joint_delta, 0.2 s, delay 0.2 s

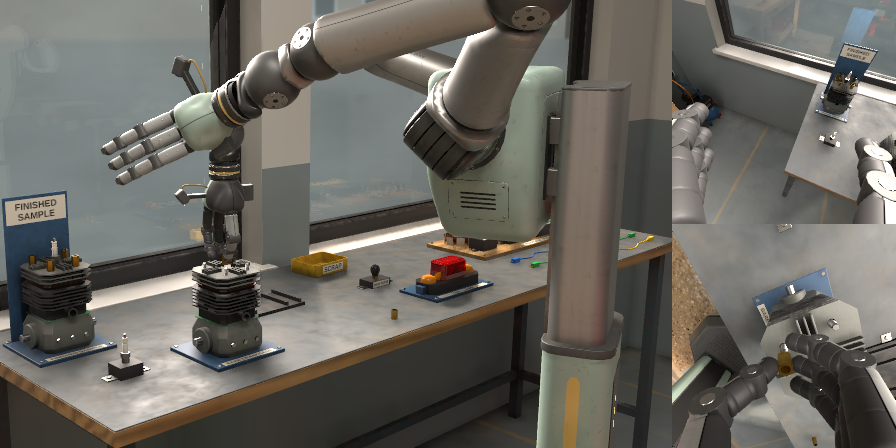R joints 114 -1 -122 79 -62 28 -149, 573 17 220, 0 0 -100, 76 -65 1, 10, tips 0 -13 144, 23 11 146, 0 14 147, -23 12 146. L joints 42 139 -42 142 -12 0 -146, 470 421 470, 86 -7 -50, -8 -100 0, 126, tips 0 76 145, 23 -74 147, 0 -74 147, -23 -74 147. Torso joints 767. Base. Camera -253 1536 661, 36 -91 -22, -93 -37 1

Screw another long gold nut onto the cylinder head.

R487498503492497492531490t500503500i500500500m500496499r500500500 B500500500
